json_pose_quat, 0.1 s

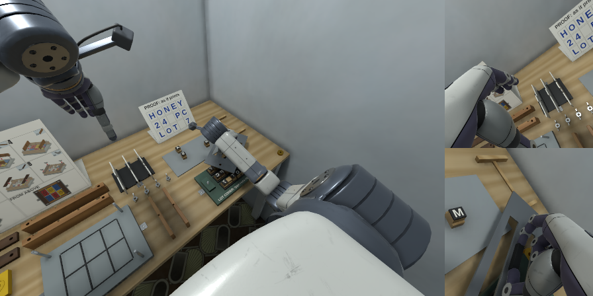R 509 -407 912, -4 -3 -100, 43 -90 1, 22, tips 18 21 107, 22 71 108, 6 45 63, -10 43 56, -22 42 51. L 519 -47 1245, 0 0 -100, -100 0 0, 96, tips 15 12 123, 21 -106 124, 4 -106 125, -13 -107 122, -28 -104 102. Camera 111 -52 1490, 51 -44 -74, -65 -76 0
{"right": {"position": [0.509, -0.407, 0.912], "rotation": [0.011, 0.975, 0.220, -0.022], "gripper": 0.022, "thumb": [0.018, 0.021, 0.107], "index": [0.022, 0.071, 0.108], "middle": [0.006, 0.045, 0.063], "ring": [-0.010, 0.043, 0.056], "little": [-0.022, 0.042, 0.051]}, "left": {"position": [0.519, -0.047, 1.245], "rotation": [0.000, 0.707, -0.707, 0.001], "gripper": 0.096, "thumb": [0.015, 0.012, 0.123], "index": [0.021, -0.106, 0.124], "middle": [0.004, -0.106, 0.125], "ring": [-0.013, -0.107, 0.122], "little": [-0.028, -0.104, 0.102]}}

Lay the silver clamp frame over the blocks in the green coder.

{"right": {"position": [0.483, -0.381, 0.912], "rotation": [0.007, 0.992, 0.122, -0.028], "gripper": 0.007, "thumb": [0.021, 0.046, 0.096], "index": [0.021, 0.048, 0.095], "little": [-0.021, 0.042, 0.051]}, "left": {"position": [0.518, -0.046, 1.245]}}
